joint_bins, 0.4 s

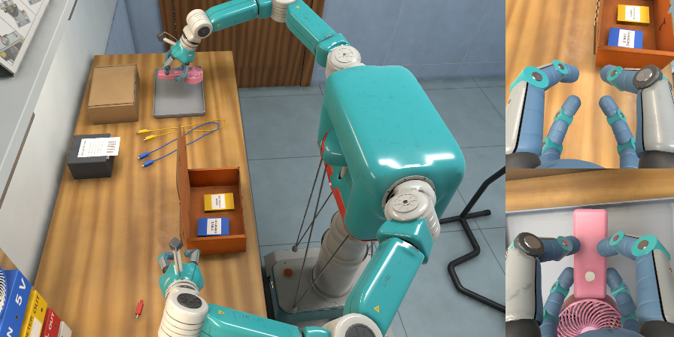R joints 84 87 -83 88 -91 55 -17, 582 -499 102, 51 -5 -86, -66 -66 -35, 36, tips 0 -21 121, 18 0 119, 0 29 122, -28 0 122. L joints 66 67 -41 71 -49 83 -111, 548 295 176, 7 -80 -59, -67 -48 57, 31, tips 0 22 123, 23 0 123, 0 -22 123, -23 0 123. Torso joints 377. Base. Camera 474 725 958, -11 -65 -75, -99 12 3

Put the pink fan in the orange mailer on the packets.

146 135 125 132 136 142 125 43 128 128 128 128 128 128 128 128 128 128 128 128 128 128 128 128 128 128 128 64 128 128 128 128 128 128 128 128 128 128 128 128 128 128 128 128
